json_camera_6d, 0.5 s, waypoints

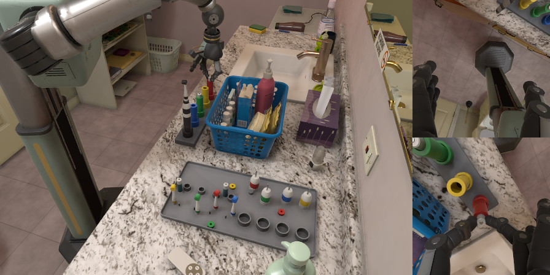R 15 -239 1135, -3 75 67, -65 -52 55, 9, tips 0 -14 144, 23 87 141, 0 12 146, -23 78 145. L -202 -464 1060, 0 77 64, 6 64 -77, 126, tips 0 76 145, 23 -74 147, 0 -74 147, -23 -74 147. Base. Camera 670, 0 -77 -64
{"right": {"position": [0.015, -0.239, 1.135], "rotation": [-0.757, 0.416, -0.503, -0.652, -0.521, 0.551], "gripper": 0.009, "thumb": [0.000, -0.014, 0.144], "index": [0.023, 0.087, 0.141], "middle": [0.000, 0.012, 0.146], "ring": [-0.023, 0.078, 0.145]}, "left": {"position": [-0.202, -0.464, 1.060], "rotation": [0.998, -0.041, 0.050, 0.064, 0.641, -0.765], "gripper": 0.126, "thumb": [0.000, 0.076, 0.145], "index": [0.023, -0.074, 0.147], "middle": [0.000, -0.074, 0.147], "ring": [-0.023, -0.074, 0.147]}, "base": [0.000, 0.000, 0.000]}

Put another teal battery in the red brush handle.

{"right": {"position": [0.015, -0.237, 1.134], "rotation": [-0.758, 0.415, -0.503, -0.651, -0.522, 0.551], "gripper": 0.011, "thumb": [0.000, -0.015, 0.144], "index": [0.023, 0.087, 0.141], "middle": [0.000, 0.014, 0.146], "ring": [-0.023, 0.078, 0.145]}, "left": {"position": [-0.202, -0.464, 1.059], "rotation": [0.998, -0.040, 0.050, 0.064, 0.642, -0.764], "gripper": 0.126, "thumb": [0.000, 0.076, 0.145], "index": [0.023, -0.074, 0.147], "middle": [0.000, -0.074, 0.147], "ring": [-0.023, -0.074, 0.147]}, "base": [0.001, 0.000, 0.001]}
